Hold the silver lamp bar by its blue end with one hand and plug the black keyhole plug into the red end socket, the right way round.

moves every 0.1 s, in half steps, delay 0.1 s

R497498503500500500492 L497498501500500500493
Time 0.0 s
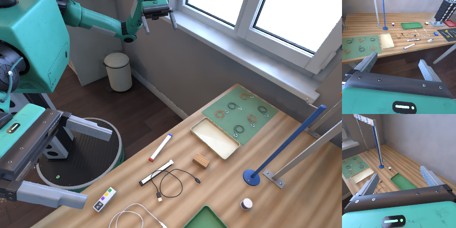C550 R481571279593537491499478402110e392631261 L501596438531549418406504466110e445643525

R504506506 L498504495500502500500
R513518510502504501485 L501512483500504500492
R531540518503508503500 L507528457503508499500
R553566529507514505491 L512546431506514501492
R566584535509520508500 L515556415508520501500
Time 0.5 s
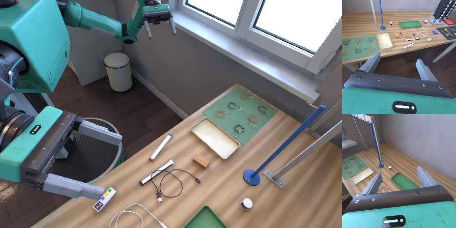C550 R486577282591539487495480402085e391632261 L502601431528550418404505471087e446644522

R567586538509522508492 L514558412509526500493
R565584537511524509500 L512558416509528500500e525506437
R561580535511524509500e530452487 L510556422509528500500e524504434
R558580532513526510492e552472501 L512556422509528500492
R558584532513528510500e579514523 L512556422511528500500
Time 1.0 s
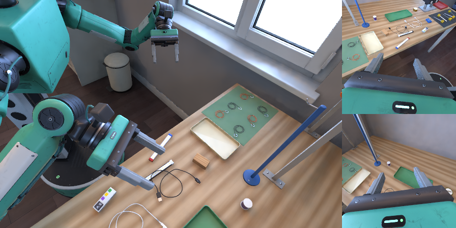C550 R504601291583548473475488404069e394625259 L506617408507557418400506496072e452646506

R562586533514528513491e598552547 L513558420512530498493
R563588536514528513500 L513562419512532498500
R562588538514530513492e589542556 L513562419511532500492
R560590537514530513500e577506540 L512564422511532500500
R559590534513528510491e567482527 L512566422512530498493
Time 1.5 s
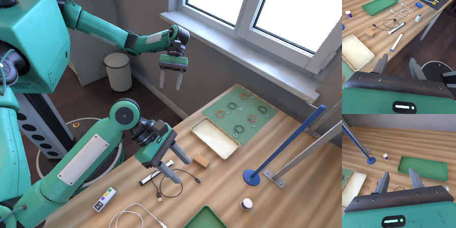C550 R521625299567562459451496413051e417634270 L509633385483565426403504526057e459642487

R556594531513526510500e563476525 L512568422512528498500
R555596530511524509494e561482531 L513570425512526498494
R553596529511522509500e558492538 L513572429509522500500
R547596527510518507500e551510544 L512574438507518499500
R538590523508512506500e537510536 L509574449505514498500
